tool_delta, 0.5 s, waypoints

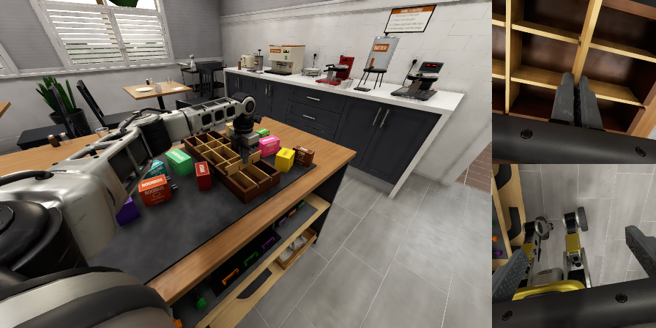R 291 203 13, 0 100 0, 81 0 -58, 110. L -7 371 550, 1 100 1, 64 0 -77, 4. Base. Head 35 35. Camera 469, 0 58 81, 100 0 0

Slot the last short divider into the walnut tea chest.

L499500510500502500498 B500500500
